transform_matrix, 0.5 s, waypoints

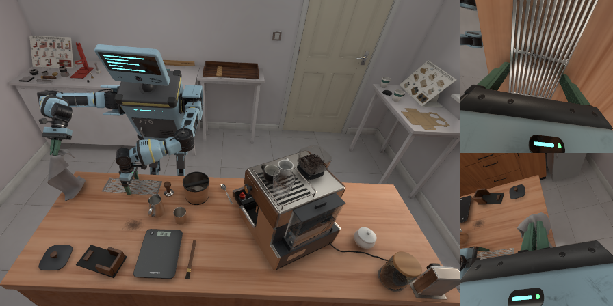R 544 -342 251, 78 0 -62, 1 -100 1, 5. L 512 -29 12, 0 0 -100, 100 -3 0, 103. Base. Camera 1412 505 1075, -75 -1 -66, -4 100 3
right matrix: 0.620 0.006 0.785 0.544 0.012 -1.000 -0.002 -0.342 0.785 0.011 -0.620 0.251; gripper: 0.005
left matrix: 0.034 0.999 0.000 0.512 0.999 -0.034 0.000 -0.029 0.000 0.000 -1.000 0.012; gripper: 0.103
base: 0.000 0.000 0.000

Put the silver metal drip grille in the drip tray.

right matrix: 0.620 0.006 0.785 0.545 0.013 -1.000 -0.003 -0.342 0.785 0.012 -0.620 0.251; gripper: 0.000
left matrix: 0.025 1.000 0.000 0.521 1.000 -0.025 0.000 -0.028 -0.001 0.000 -1.000 0.091; gripper: 0.093
